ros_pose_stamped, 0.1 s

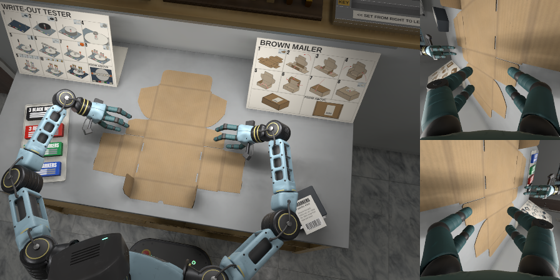R 577 -193 899, -1 80 -61, 0 61 80, 58, tips 18 -37 131, 19 37 131, -19 37 131, -19 -37 131. L 576 191 898, -1 -79 -61, 0 61 -79, 57, tips 18 37 131, 19 -36 131, -19 -36 131, -19 37 131. Base. Camera 122 -240 2165, 33 7 -94, 17 -99 -2
right_pose: {position: {x: 0.5767, y: -0.1930, z: 0.8986}, orientation: {x: 0.001, y: -0.896, z: -0.444, w: 0.005}}
right_gripper: {position: 0.0575}
right_thumb: {thumb_x: 0.0185, thumb_y: -0.0372, thumb_z: 0.1306}
right_index: {index_x: 0.0186, index_y: 0.0365, index_z: 0.1309}
right_middle: {middle_x: -0.0186, middle_y: 0.0365, middle_z: 0.1309}
right_ring: {ring_x: -0.0186, ring_y: -0.0374, ring_z: 0.1312}
left_pose: {position: {x: 0.5763, y: 0.1908, z: 0.8983}, orientation: {x: -0.003, y: -0.897, z: 0.442, w: 0.005}}
left_gripper: {position: 0.0573}
left_thumb: {thumb_x: 0.0184, thumb_y: 0.0370, thumb_z: 0.1312}
left_index: {index_x: 0.0186, index_y: -0.0364, index_z: 0.1309}
left_middle: {middle_x: -0.0186, middle_y: -0.0364, middle_z: 0.1309}
left_ring: {ring_x: -0.0186, ring_y: 0.0371, ring_z: 0.1312}
base: {forward: 0.0000, left: 0.0000, turn_left: 0.000}

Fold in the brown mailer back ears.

right_pose: {position: {x: 0.5880, y: -0.1923, z: 0.8954}, orientation: {x: -0.001, y: -0.898, z: -0.440, w: 0.000}}
right_gripper: {position: 0.0580}
right_thumb: {thumb_x: 0.0185, thumb_y: -0.0374, thumb_z: 0.1306}
right_index: {index_x: 0.0186, index_y: 0.0369, index_z: 0.1309}
right_middle: {middle_x: -0.0186, middle_y: 0.0369, middle_z: 0.1309}
right_ring: {ring_x: -0.0186, ring_y: -0.0373, ring_z: 0.1311}
left_pose: {position: {x: 0.5881, y: 0.1904, z: 0.8945}, orientation: {x: 0.000, y: -0.899, z: 0.439, w: 0.000}}
left_gripper: {position: 0.0575}
left_index: {index_x: 0.0186, index_y: -0.0368, index_z: 0.1310}
left_middle: {middle_x: -0.0186, middle_y: -0.0368, middle_z: 0.1310}
left_ring: {ring_x: -0.0186, ring_y: 0.0368, ring_z: 0.1312}
base: {forward: 0.0000, left: -0.0001, turn_left: 0.000}
